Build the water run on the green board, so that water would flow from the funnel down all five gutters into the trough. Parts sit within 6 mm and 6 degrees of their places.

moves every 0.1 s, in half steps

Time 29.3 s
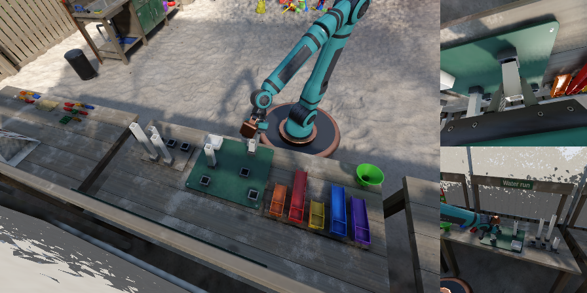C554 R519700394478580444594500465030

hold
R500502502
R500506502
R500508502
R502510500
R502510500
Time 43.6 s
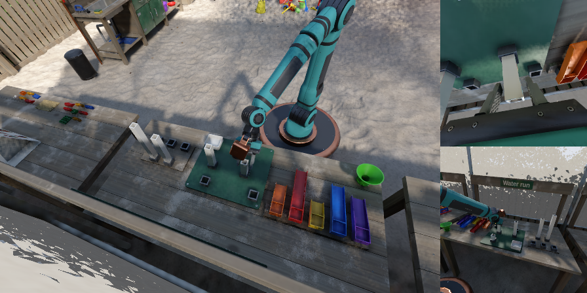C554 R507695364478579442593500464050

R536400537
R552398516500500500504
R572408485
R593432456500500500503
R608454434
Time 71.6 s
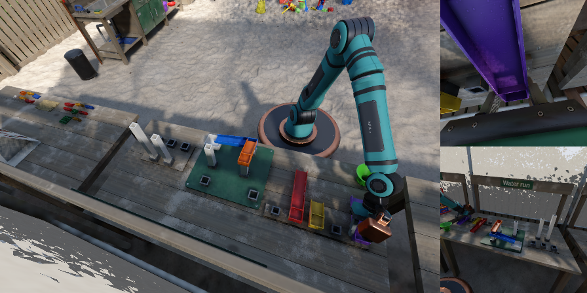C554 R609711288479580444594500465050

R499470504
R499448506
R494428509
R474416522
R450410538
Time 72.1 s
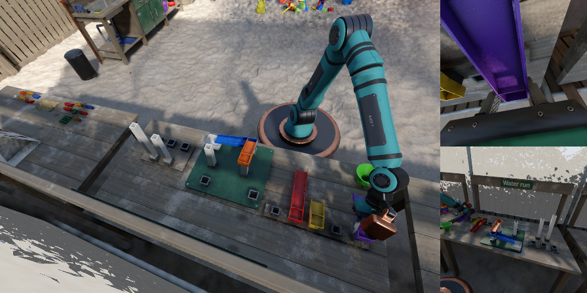C554 R608702289479580444594501465050

R423416555500504500500
R402424568500508500500
R384436576500516500500
R377446581500526500500
R371452584500536500500
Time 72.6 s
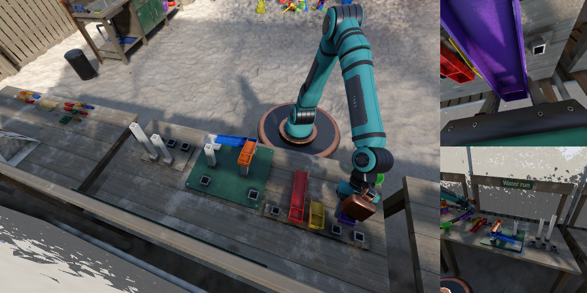C554 R592689299476580445592500461050

R368454586502544500500
R366456587502548500500
R368458588502550500500
R368460588502550500500
R368460588502552500500
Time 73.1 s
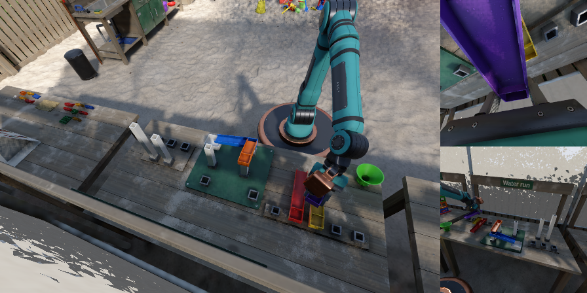C554 R564680317461581456575500433050

R368458588502552500500
R368458590502552500500
R368458590502552500500
R370456590500552498500
R370456590500552498500
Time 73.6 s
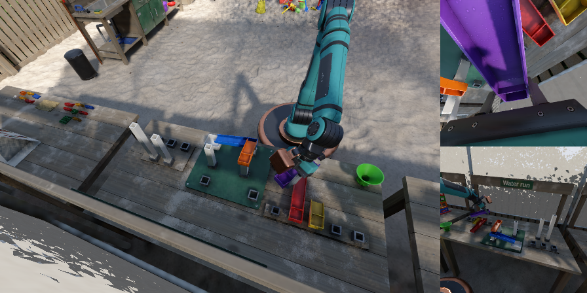C554 R540673332450582470551500414050

R370456590502552500500
R370458590502552500500
R372458588502552500500
R372460588502552500500
R372460590502552500500
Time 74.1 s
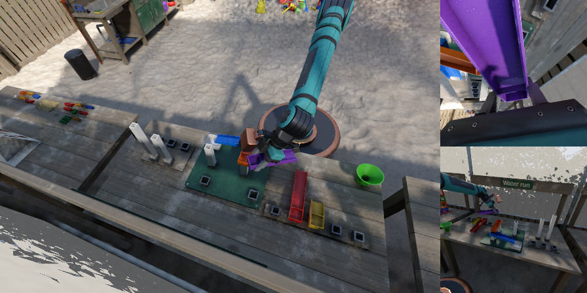C554 R513665350444582491516499401050

R372464590502552500500
R372468590500552500500
R372474590500552500500
R372480590500550500500
R372494588500544500500
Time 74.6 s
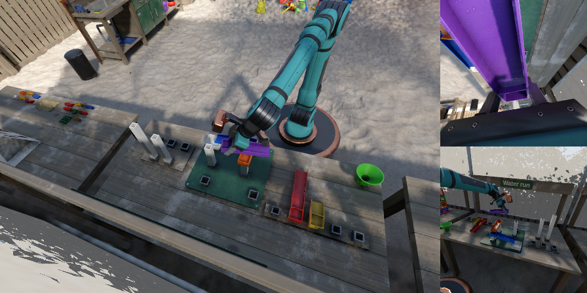C554 R487659367445583510482499402050

R377508585502536500500
R395528572502526500500
R419544556502516500500
R449546535
R472542519
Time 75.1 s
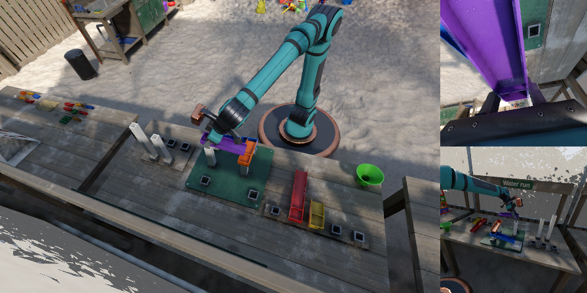C554 R468665380448583519465500406050

R488524508
hold
R502502502
hold
hold
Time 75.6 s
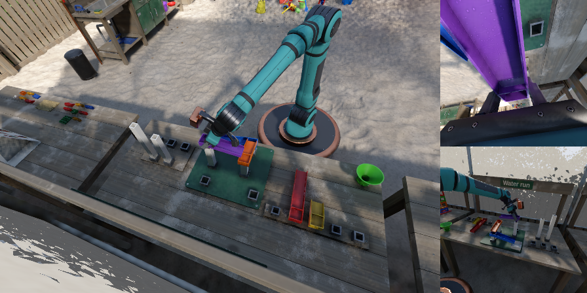C554 R466668381448583520465500406050

hold
hold
hold
R506496501
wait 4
R502500500
R502502500
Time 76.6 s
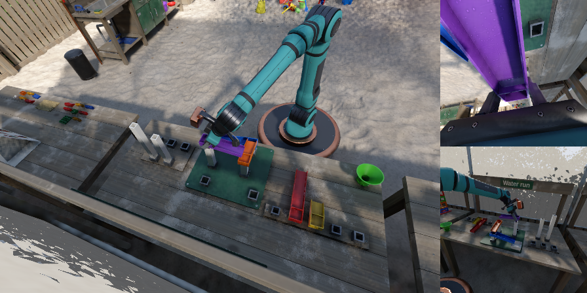C554 R466668381448583520465500406050

R502506500
R502508500
R502510500
R502510500
R502510500
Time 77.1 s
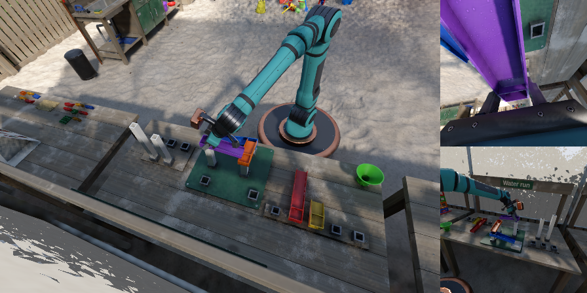C554 R466670381448583520465500406050

R502510500
R504510501
R504510501
R504512501
R502512500
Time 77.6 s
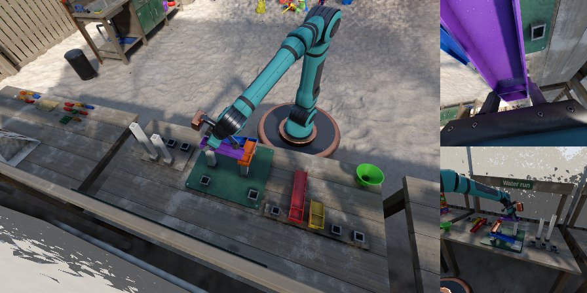C554 R466673381448583520465500406050

R502512500
R502512500
R504508501
hold
hold
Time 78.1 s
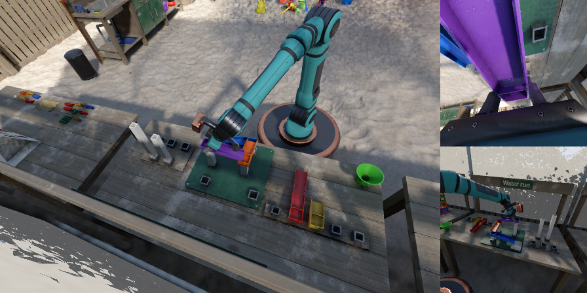C554 R467675381448583520465500406050

R502498500
hold
hold
R502498500498500500516
hold
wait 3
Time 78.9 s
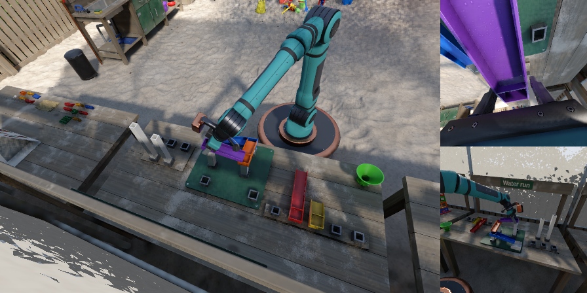C554 R466676381448583520465500406066

hold
R506492501
R511484498
R519464495
R528440491500496500500
R525418494502488502500
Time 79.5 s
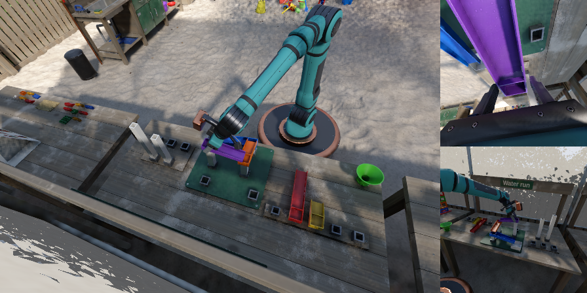C554 R469670380448583519466500406066

R510404500502474502500
R490404508500464502497
R471414515500456502500
R456428520499452504500
R445440524499450504500
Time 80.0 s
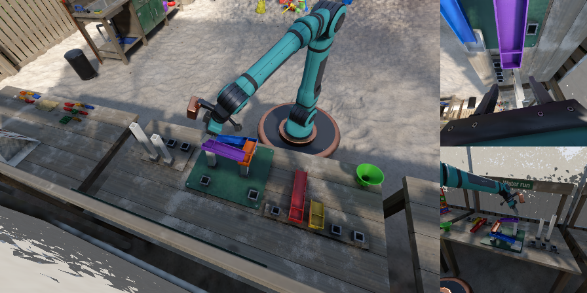C554 R465654381444583505491500400063

R438454527499450504496
R433464531499450504500
R429472530499450506497
R428480529499450506500
R428486529499450506500
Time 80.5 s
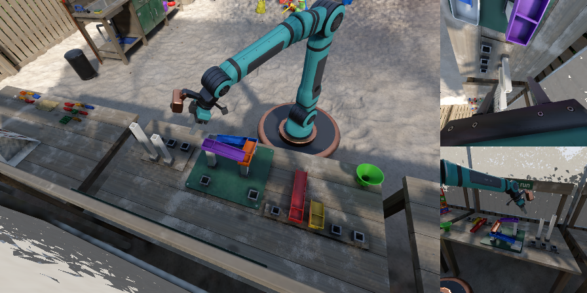C554 R451648387444581486525500403056

R427492531499450504500
R428498529497450504496
R428502529497450504500
R428506527497450504500
R428508527497450504500
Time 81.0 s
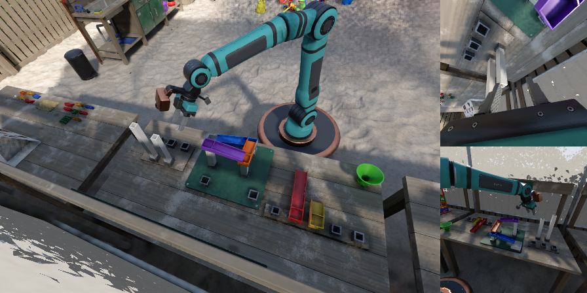C554 R437649392451580467555500417052

R428510526497448504500
R429514524497448504500
R429518520497448506500
R432522516497450504500
R431526512497450504500
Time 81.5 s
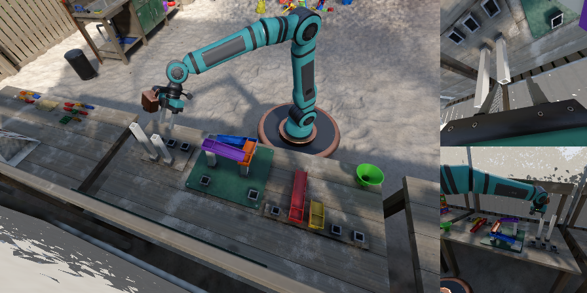C554 R423653396464579451580500440052

R431534508497450504500
R436542496498456502500
R442550485498464502500
R455550478498476502500
R471542479
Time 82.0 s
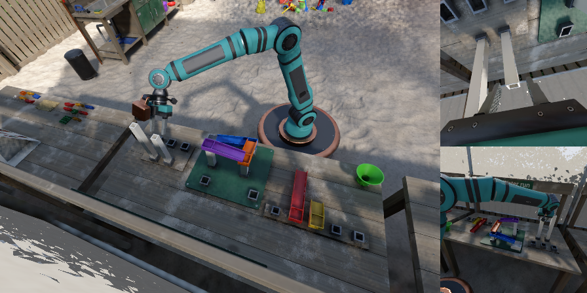C554 R411662393477578442593500463052

R486526485
R496512491
hold
hold
hold
hold
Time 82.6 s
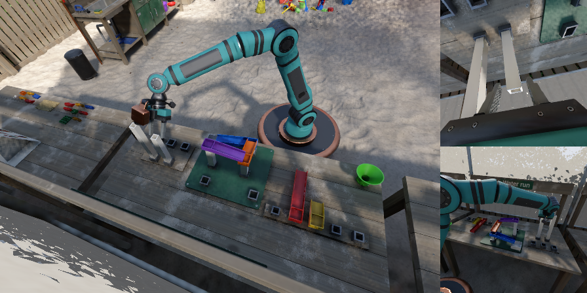C554 R409665392477578441593500464052

R501504496
R498514487
R494528477
R490538468500498500500
R491536470
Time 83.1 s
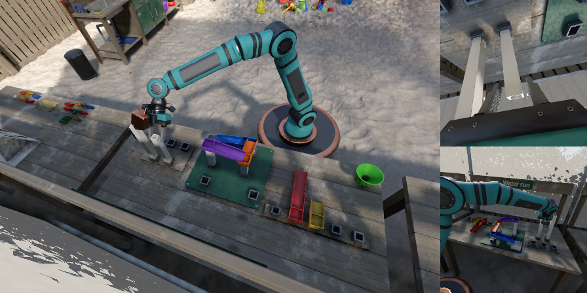C554 R408670388478578441593500464052

R494528477
R496516487
R499506494
hold
R502496500500500500466
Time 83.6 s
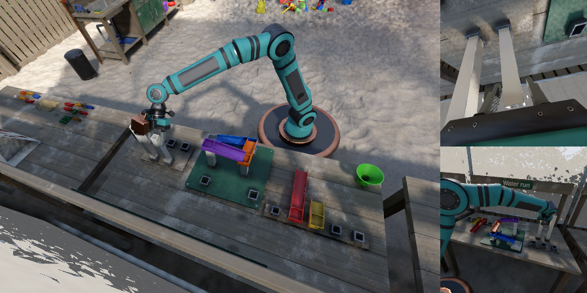C554 R407673386478578441594500465049

hold
hold
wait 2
R502486500
R502474500
R504454501
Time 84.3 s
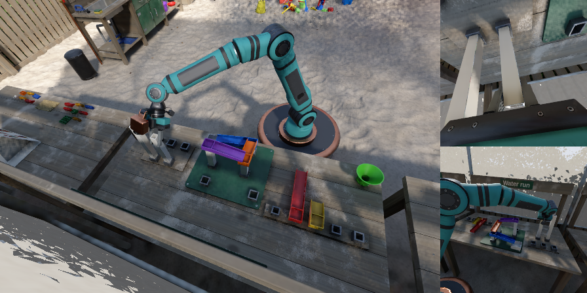C554 R407671386478578441594500465030

R506436501
R515422495
R529416485
R555420467
R580428450
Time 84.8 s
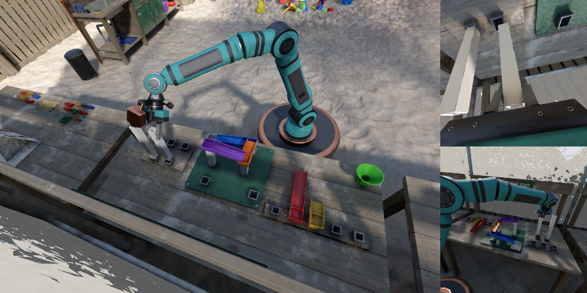C554 R412657383478578441594500465030

R601444435
R613460429
R617476426
R620488424498500500500
R620500424
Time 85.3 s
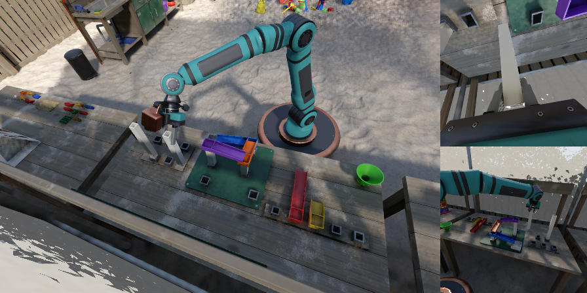C554 R433652369478578441594500465030

R620510424
R617522426
R608534430
R589546445
R566552459
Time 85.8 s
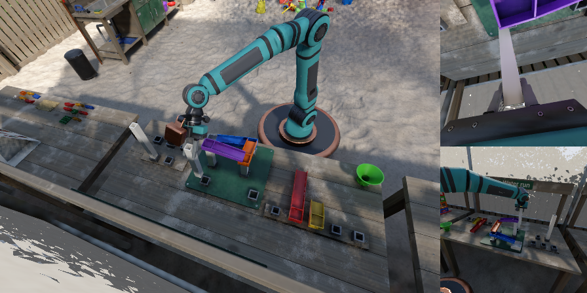C554 R452657356478577441593500464030

R541548477
R523536488
R511522496
hold
hold
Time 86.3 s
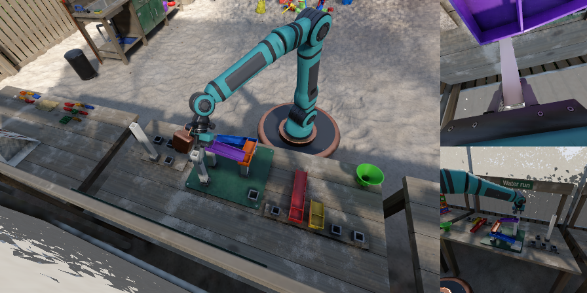C554 R457664353478577441594500465030

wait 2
R504500503
R504504503
R504508503
R502510502
R502512502
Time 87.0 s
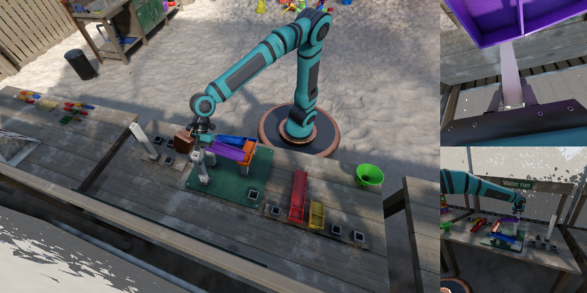C554 R458666353478578441594500465030

R502512502
R502510500
R502510500
R502510500
R504510501
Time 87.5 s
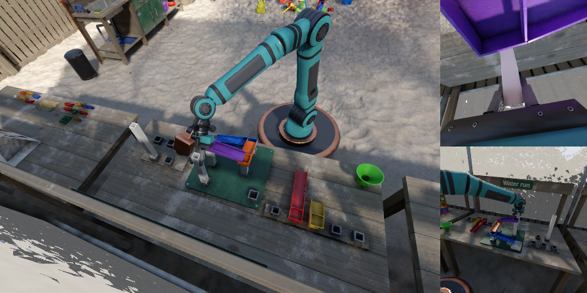C554 R457669353478578441594500465030

R504510503
R504512503
R502512502
R502512500
R502512500
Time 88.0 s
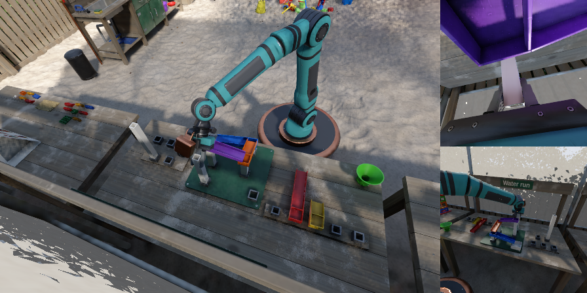C554 R457671353478577441594500465030

R504510501
R504508501
hold
hold
hold
R502496500500500500500
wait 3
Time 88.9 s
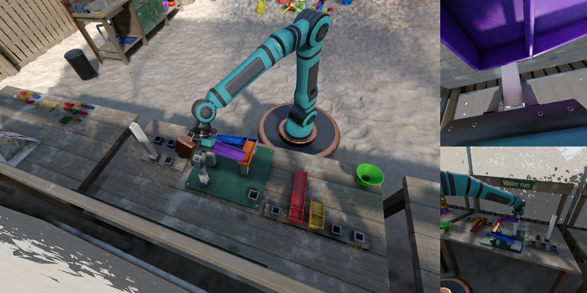C554 R458673353478577441594500465030

R502498500500500500520
hold
hold
hold
R503494505
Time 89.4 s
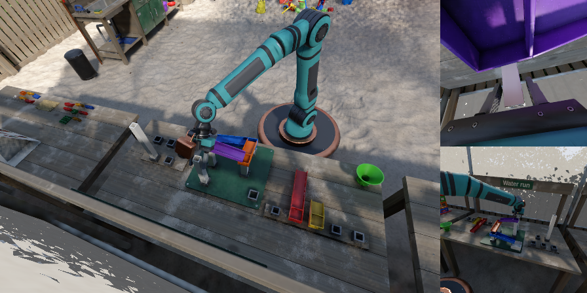C554 R457673353478578441594500465050

R506488511
R510474524
R519452540
R530432556
R547424567
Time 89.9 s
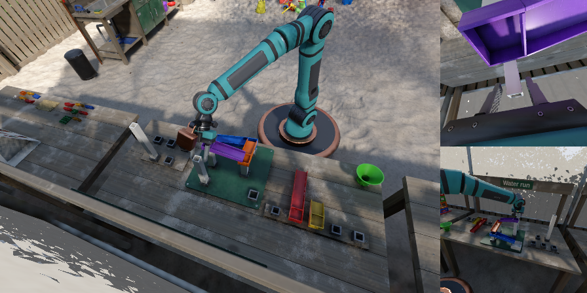C554 R460666360478577441594500465050

R567430565500500500503
R595452550
R617474526500500500503
R634496500
R642510481
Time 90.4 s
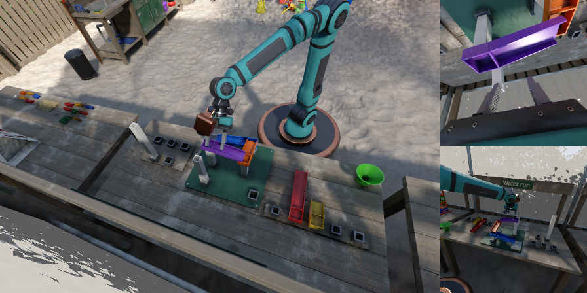C554 R480659366477577441593500465056

R645522465
R642528455500500500505
R642532449
R638534444
R637536442
